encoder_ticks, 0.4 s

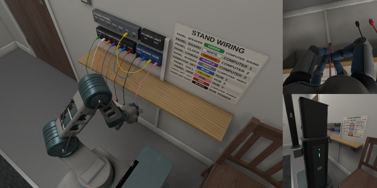R joints 2 115 36 141 -26 -37 -72, 152 -415 724, 1 -72 -69, 59 -55 59, 9, tips 0 -13 157, 21 0 125, 0 14 160, -14 0 161. Torso joints 481. Base. Camera -220 66 1693, 35 -50 -80, -82 -58 0
2075,3356,2463,3656,1755,1624,1227,9,0,-13,157,21,0,125,0,14,160,-14,0,161,481,0,0,2048

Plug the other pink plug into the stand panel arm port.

1937,3262,2190,3631,1984,1831,1936,0,0,-13,157,21,0,125,0,8,158,-6,0,157,483,0,0,2048
